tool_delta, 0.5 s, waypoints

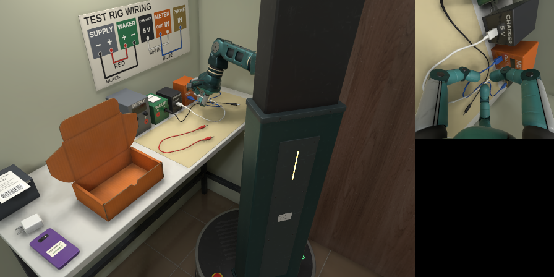R -35 564 1128, -35 79 51, 7 -52 85, 20, tips 0 -18 136, 16 9 137, -16 9 136. Base. Camera 641, -1 57 82, 100 1 0

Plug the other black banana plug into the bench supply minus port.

R459528501492486577499t500500500i500499500m500500500 B501500500
